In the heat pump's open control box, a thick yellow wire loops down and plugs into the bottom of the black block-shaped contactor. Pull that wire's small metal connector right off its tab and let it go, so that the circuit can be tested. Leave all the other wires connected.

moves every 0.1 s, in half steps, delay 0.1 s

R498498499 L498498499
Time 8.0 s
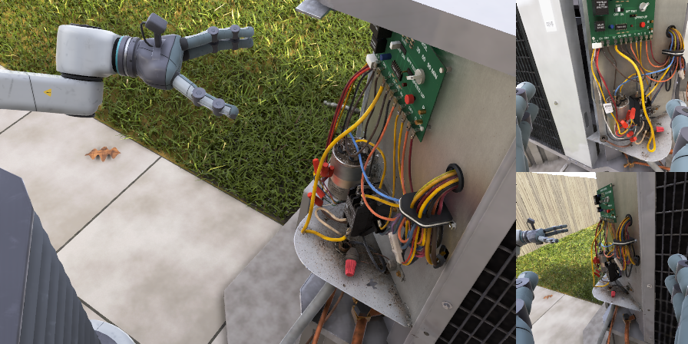C550 R531619283509507599599512491126t500425646i512574647m488574647e432611203 L492628405599507487486514402126t500575645i512426647m488426647e355593372

Le497492518
L500496500e490480540
Le487472555
Le488470556
Le491470556
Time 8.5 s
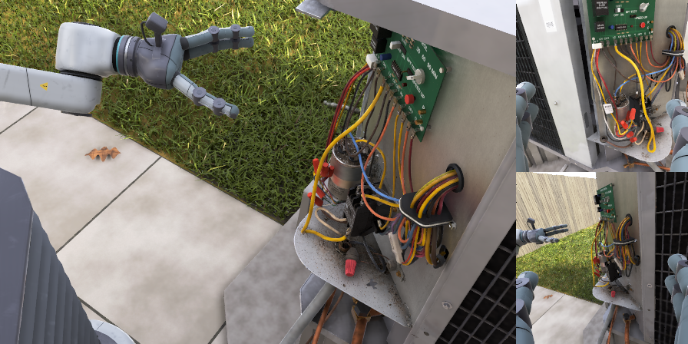C550 R531619283509507599599512491126t500425646i512574647m488574647e432611203 L492628405599507487486514402126t500575645i512426647m488426647e353588382

Le492470551
Le497472550
Le499472549
Le501472548
Le503470547
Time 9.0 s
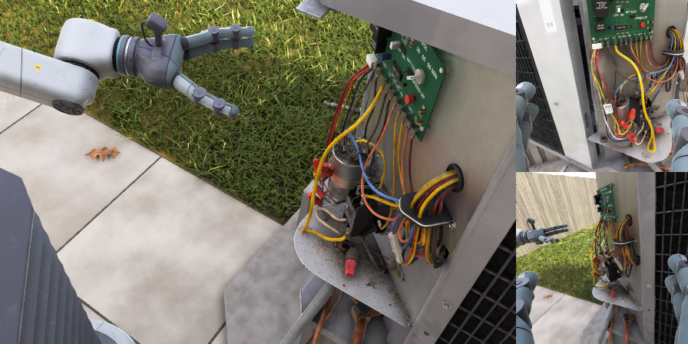C550 R531619283509507599599512491126t500425646i512574647m488574647e432611203 L492628405599507487486514402126t500575645i512426647m488426647e352580394

Le507470548
Le507468548
Le512468551
Le516468552
Le519464554
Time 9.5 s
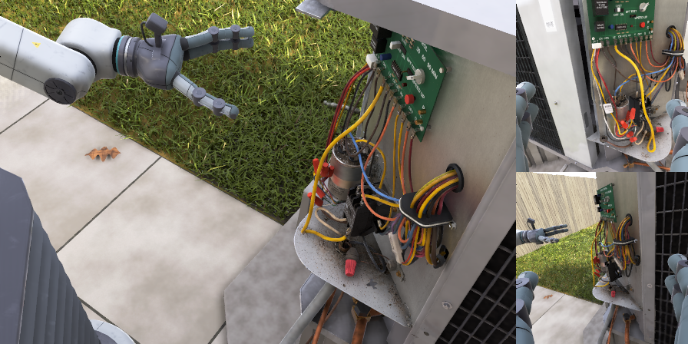C550 R531619283509507599599512491126t500425646i512574647m488574647e432611203 L492628405599507487486514402126t500575645i512426647m488426647e354572408

Le525462556
R498496499 Le532454564
Le541454565
L498498499e548452566
Le560450567
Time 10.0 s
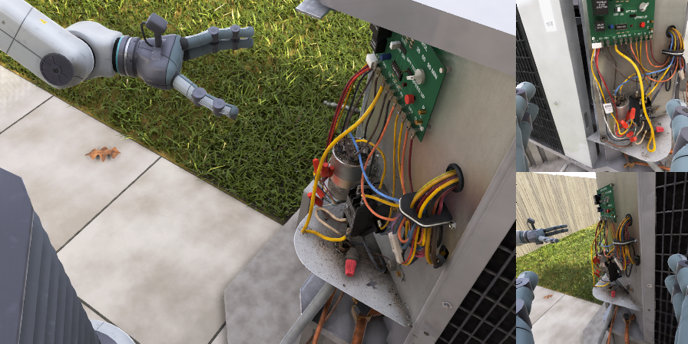C550 R531619283509507599599512491126t500425646i512574647m488574647e432611203 L492628405599507487486514402126t500575645i512426647m488426647e363560424

Le551458553
hold
hold
hold
hold
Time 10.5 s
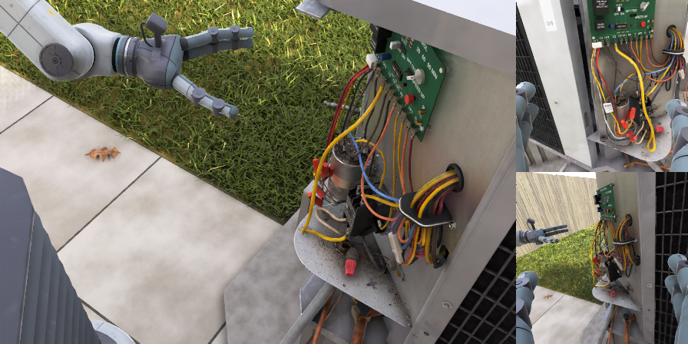C550 R531619283509507599599512491126t500425646i512574647m488574647e432611203 L492628405599507487486514402126t500575645i512426647m488426647e369555430

L502502497494498501500t500497500i500503500m500503500
L506508495488494503500t500492500i500509500m500509500
L513514490481490506500t500488500i500512500m500512500
L516520482476486509500t500489500i500511500m500511500
L520524473470486510500t500492500i500511500m500511500
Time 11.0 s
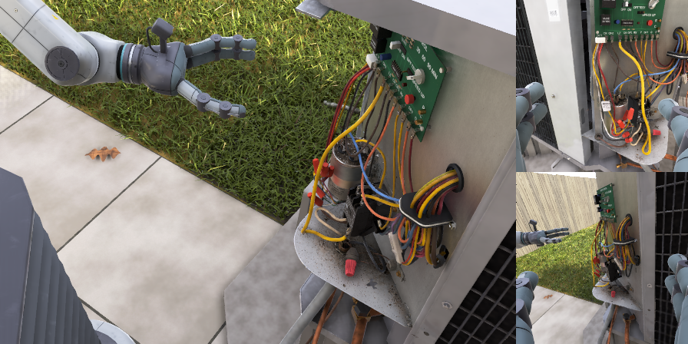C550 R531619283509507599599512491126t500425646i512574647m488574647e432611203 L495632404599510492492501400108t500563646i512438647m488438647e368561427

L522526464467484511500t500494500i500511500m500511500
L521526456469484512500t500495500i500511500m500511500e493560460
L522526444469484512500t500494500i500511500m500511500
L523524435472484511500t500493500i500511500m500511500
L526528422470482513500t500492500i500511500m500511500
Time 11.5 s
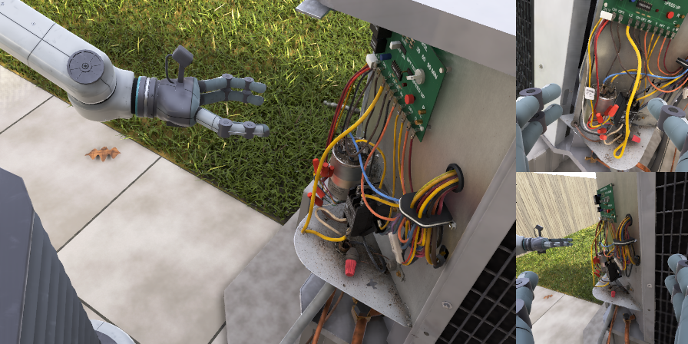C550 R531619283509507599599512491126t500425646i512574647m488574647e432611203 L501640391598518504508473404082t500554646i512455647m488455647e366577416

L526530415472482514500t500491500i500512500m500512500
L531536408474480515500t500491500i500512500m500512500
L536542412477478518500t500491500i500512500m500512500
L540544420478476519500t500492500i500510500m500510500
L543548432483474520500t500490500i500506500m500506500
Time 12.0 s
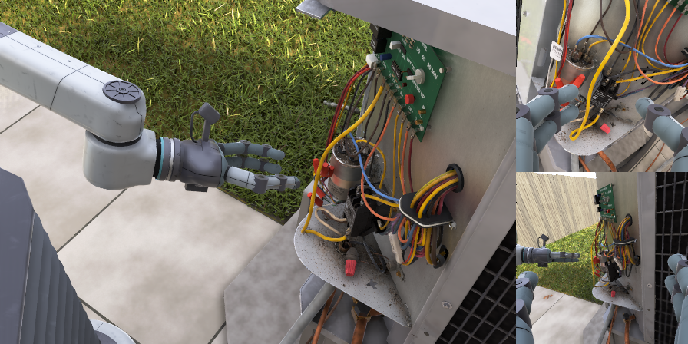C550 R531619283509507599599512491126t500425646i512574647m488574647e432611203 L509649372594532515529456415054t500542646i512470647m488470647e374592406

L546550445484474521500t500488500i500504500m500504500
L549552461487474520500t500488500
L551552475489474522500t500488497i500510497m500510497
L544546488491476518500t500497500i500501500m500501500
L538540496492478514500t500499500i500498500m500498500
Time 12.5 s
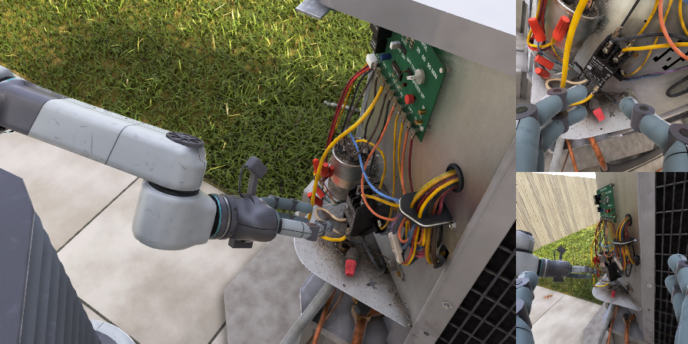C550 R531619283509507599599512491126t500425646i512574647m488574647e432611203 L522663361581550531556454430028t500525645i512479646m488479646e390609387

L527530500494484511500
L518518503497490508500
L508506503499494504500
L500500503499498502500
hold
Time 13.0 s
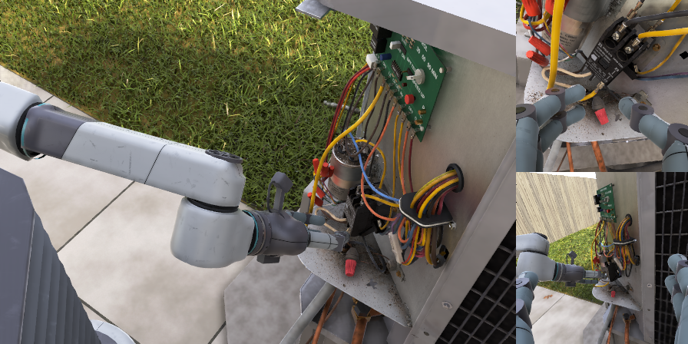C550 R531619283509507599599512491126t500425646i512574647m488574647e432611203 L527669361573557538566457439033t500526645i512475646m488475646e399614378

hold
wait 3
L497494500
hold
hold
hold
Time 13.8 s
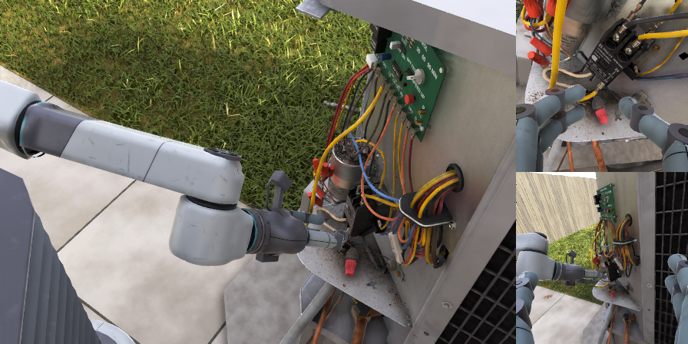C550 R531619283509507599599512491126t500425646i512574647m488574647e432611203 L527669361573557538566457439033t500526645i512475646m488475646e399614378

L505510504t500495500i500505500m500505500
L512520507
L518528509500498500500t500495500
L522530511t500495500i500505500m500505500
L522528511t500495500i500505500m500505500
